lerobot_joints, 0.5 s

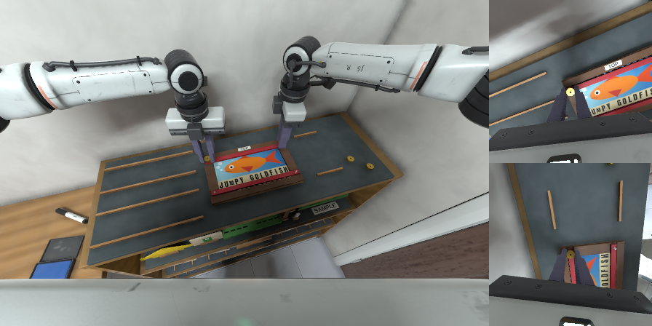R joints 92 22 -102 74 -85 80 -39, 544 -120 48, 0 0 -100, -100 -2 0, 19. L joints 89 29 -96 93 89 -83 67, 477 111 50, 0 0 -100, 4 -100 0, 19. Torso joints 319. Base. Head 0 54. Camera 143 0 486, 58 0 -81, 0 -100 0
{"right_j1.pos": 92.3, "right_j2.pos": 22.0, "right_j3.pos": -102.3, "right_j4.pos": 74.4, "right_j5.pos": -85.0, "right_j6.pos": 79.6, "right_j7.pos": -39.2, "right_grip.pos": 15, "left_j1.pos": 88.9, "left_j2.pos": 28.7, "left_j3.pos": -96.3, "left_j4.pos": 93.2, "left_j5.pos": 88.8, "left_j6.pos": -83.0, "left_j7.pos": 67.0, "left_grip.pos": 15, "t1.pos": 319.5, "forward.pos": 0.0, "left.pos": 0.0, "turn_left.pos": 0.0, "pan.pos": 0.0, "tilt.pos": 54.3}

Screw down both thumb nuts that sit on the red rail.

{"right_j1.pos": 93.1, "right_j2.pos": 22.1, "right_j3.pos": -103.2, "right_j4.pos": 74.7, "right_j5.pos": -84.0, "right_j6.pos": 79.3, "right_j7.pos": 28.0, "right_grip.pos": 13, "left_j1.pos": 89.8, "left_j2.pos": 28.8, "left_j3.pos": -97.2, "left_j4.pos": 93.0, "left_j5.pos": 89.8, "left_j6.pos": -82.5, "left_j7.pos": -0.7, "left_grip.pos": 13, "t1.pos": 316.9, "forward.pos": -0.2, "left.pos": 0.0, "turn_left.pos": 0.0, "pan.pos": -0.2, "tilt.pos": 54.2}
